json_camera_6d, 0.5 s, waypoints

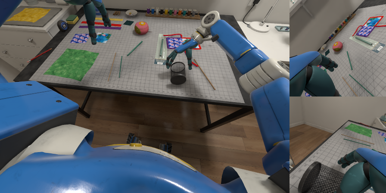R 186 -160 570, -3 85 53, -99 -9 9, 96, tips 15 -12 123, 21 106 124, 4 106 125. L -158 -237 383, 0 50 87, -23 84 -48, 96, tips 15 12 123, 21 -106 124, 4 -106 125. Base. Camera 1290, 0 -49 -87
{"right": {"position": [0.186, -0.160, 0.570], "rotation": [-0.124, 0.526, -0.842, -0.992, -0.089, 0.091], "gripper": 0.096, "thumb": [0.015, -0.012, 0.123], "index": [0.021, 0.106, 0.124], "middle": [0.004, 0.106, 0.125]}, "left": {"position": [-0.158, -0.237, 0.383], "rotation": [0.973, 0.201, -0.116, -0.232, 0.844, -0.484], "gripper": 0.096, "thumb": [0.015, 0.012, 0.123], "index": [0.021, -0.106, 0.124], "middle": [0.004, -0.106, 0.125]}, "base": [0.000, 0.000, 0.000]}

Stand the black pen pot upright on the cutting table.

{"right": {"position": [0.185, -0.140, 0.591], "rotation": [-0.127, 0.526, -0.841, -0.991, -0.093, 0.092], "gripper": 0.096, "thumb": [0.015, -0.012, 0.123], "index": [0.021, 0.106, 0.124], "middle": [0.004, 0.106, 0.125]}, "left": {"position": [-0.159, -0.237, 0.383], "rotation": [0.973, 0.201, -0.115, -0.232, 0.845, -0.483], "gripper": 0.096, "thumb": [0.015, 0.012, 0.123], "index": [0.021, -0.106, 0.124], "middle": [0.004, -0.106, 0.125]}, "base": [0.000, 0.000, 0.000]}
